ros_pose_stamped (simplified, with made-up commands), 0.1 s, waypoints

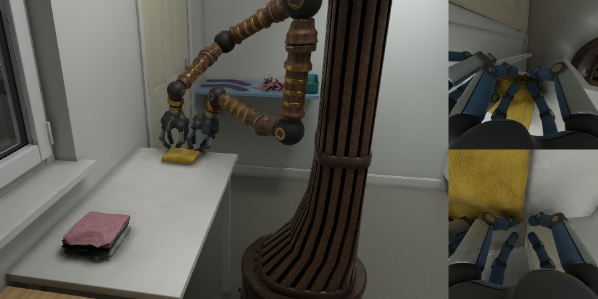R 645 -91 827, 14 -17 -98, 69 -69 21, 36, tips 0 -27 178, 28 0 179, 0 28 179, -29 0 179. L 529 -84 831, 39 -16 -91, -66 -74 -15, 38, tips 0 29 178, 29 0 179, 0 -29 179, -27 0 178. Base. Camera 82 1592 1521, 17 -91 -38, -98 -18 -1
right_pose: {position: {x: 0.6448, y: -0.0909, z: 0.8274}, orientation: {x: 0.918, y: 0.381, z: 0.031, w: 0.103}}
right_gripper: {position: 0.0358}
right_thumb: {thumb_x: 0.0000, thumb_y: -0.0269, thumb_z: 0.1779}
right_index: {index_x: 0.0284, index_y: 0.0000, index_z: 0.1786}
right_middle: {middle_x: 0.0001, middle_y: 0.0285, middle_z: 0.1789}
right_ring: {ring_x: -0.0287, ring_y: 0.0000, ring_z: 0.1789}
left_pose: {position: {x: 0.5295, y: -0.0843, z: 0.8313}, orientation: {x: 0.907, y: -0.362, z: 0.216, w: 0.002}}
left_gripper: {position: 0.0378}
left_thumb: {thumb_x: 0.0000, thumb_y: 0.0286, thumb_z: 0.1784}
left_index: {index_x: 0.0287, index_y: 0.0002, index_z: 0.1787}
left_middle: {middle_x: 0.0001, middle_y: -0.0288, middle_z: 0.1790}
left_ring: {ring_x: -0.0272, ring_y: -0.0004, ring_z: 0.1781}
base: {forward: 0.0000, left: 0.0000, turn_left: 0.000}

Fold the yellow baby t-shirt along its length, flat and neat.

right_pose: {position: {x: 0.6472, y: -0.0929, z: 0.8494}, orientation: {x: 0.919, y: 0.381, z: 0.037, w: 0.092}}
right_gripper: {position: 0.0408}
right_thumb: {thumb_x: 0.0000, thumb_y: -0.0321, thumb_z: 0.1809}
right_index: {index_x: 0.0292, index_y: -0.0002, index_z: 0.1789}
right_middle: {middle_x: 0.0001, middle_y: 0.0287, middle_z: 0.1792}
right_ring: {ring_x: -0.0284, ring_y: 0.0000, ring_z: 0.1792}
left_pose: {position: {x: 0.5291, y: -0.0839, z: 0.8608}, orientation: {x: 0.907, y: -0.362, z: 0.217, w: 0.003}}
left_gripper: {position: 0.0380}
left_thumb: {thumb_x: 0.0000, thumb_y: 0.0287, thumb_z: 0.1784}
left_index: {index_x: 0.0288, index_y: 0.0002, index_z: 0.1787}
left_middle: {middle_x: 0.0001, middle_y: -0.0291, middle_z: 0.1791}
left_ring: {ring_x: -0.0302, ring_y: 0.0006, ring_z: 0.1801}
base: {forward: 0.0000, left: 0.0005, turn_left: 0.000}
